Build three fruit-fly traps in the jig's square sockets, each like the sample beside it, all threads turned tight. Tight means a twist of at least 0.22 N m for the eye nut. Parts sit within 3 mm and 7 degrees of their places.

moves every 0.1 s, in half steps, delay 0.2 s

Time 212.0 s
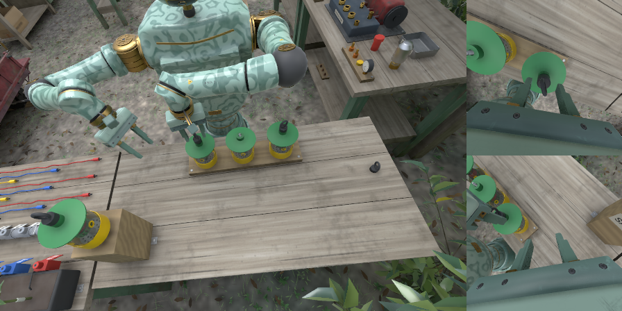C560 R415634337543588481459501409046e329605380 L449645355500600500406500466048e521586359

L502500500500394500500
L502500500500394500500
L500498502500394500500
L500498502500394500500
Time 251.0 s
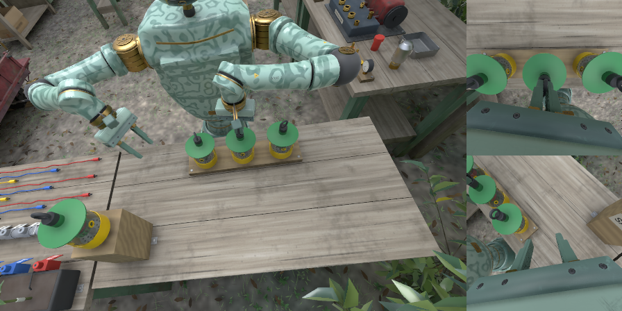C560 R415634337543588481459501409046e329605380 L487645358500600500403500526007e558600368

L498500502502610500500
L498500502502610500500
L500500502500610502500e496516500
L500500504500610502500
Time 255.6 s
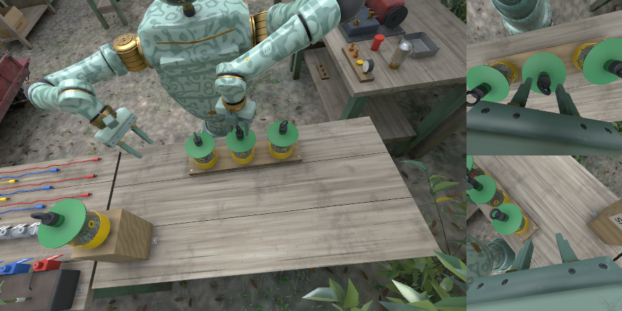C560 R415634337543588481459501409046e329605380 L487645358500600500597500477048e550562379

L500498502500430500460
L500500502500468500476e504504498
hold
hold
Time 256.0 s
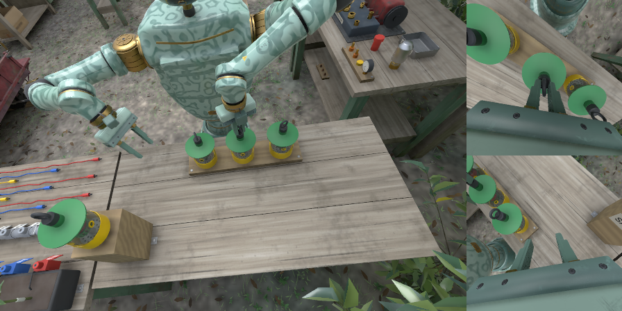C560 R415634337543588481459501409046e329605380 L487645358500600500589500546007e546557381

L500498500500500500497
hold
L500498500500508500500
L500498502500546500500
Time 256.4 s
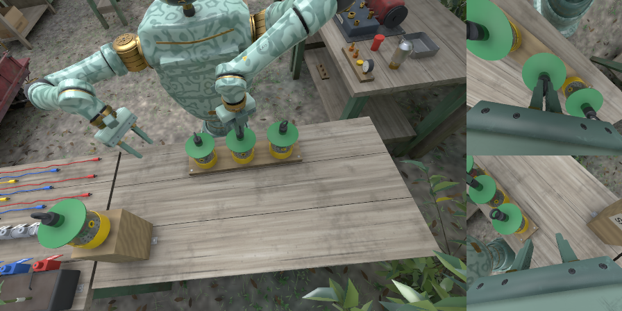C560 R415634337543588481459501409046e329605381 L487645358500600500587500550007e547558381

L500500502500586500500
L500500502500608500500
L500500502500612500500
L500500502500612500500
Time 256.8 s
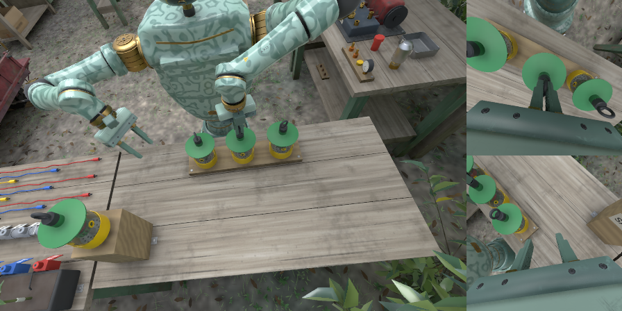C560 R415634337543588481459501409046e329605380 L487645358500600500598500520007e549562379

L500500502500612500500
L500500502502612500500
L500500502502610500500
L500500502500610500500
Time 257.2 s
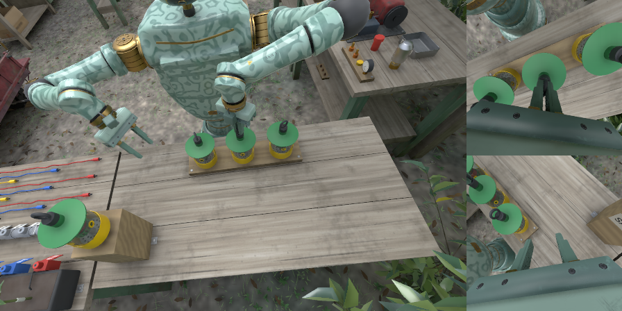C560 R415634337543588481459501409046e329605381 L487645358500600499581500442007e554572376

L500500502500612500500
L500500502500612500500
L500500502500610500500
L500500502500610500500
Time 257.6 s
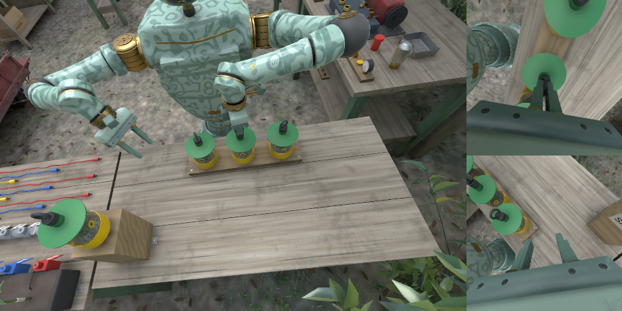C560 R415634337543588481459501409046e329605380 L487645358500600500513500401007e557581373

L500500502500612500500
L500500502500612500500
L500500502500612500500
L500500502500612500500e497550490
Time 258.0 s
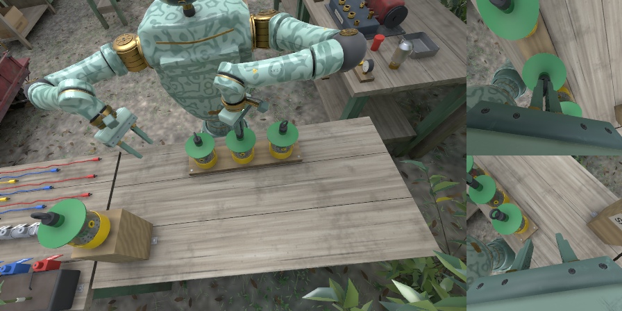C560 R415634337543588481459501409046e329605380 L487645358500600500436500423007e558590371

L500500502500612500500
L500500502500610500500
L498500502500610500500
L498500502500612502500
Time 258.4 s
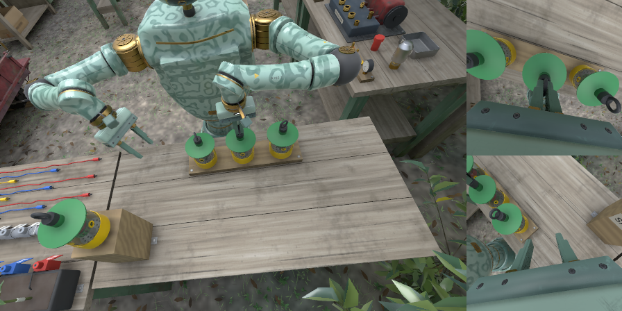C560 R415634337543588481459501409046e329605380 L487645358500600500400500495007e558600369

L500500502500612502500
L500500502500612502500
L498500502500610500500e492528497
L498500502500612500500e494512497
